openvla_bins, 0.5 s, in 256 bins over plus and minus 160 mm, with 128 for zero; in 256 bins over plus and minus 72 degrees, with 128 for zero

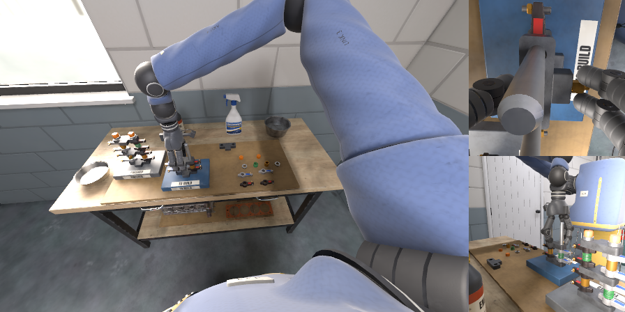R -235 20 704, 0 70 71, 9 71 -70, 57, tips 0 -41 177, 15 39 178, -15 39 178. Base. Head -15 45. Camera 656, 0 -70 -72

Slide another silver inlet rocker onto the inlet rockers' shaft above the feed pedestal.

158 108 112 128 128 128 97 128 128 128 128 128 128 128 128 128 128 128 128 128 128
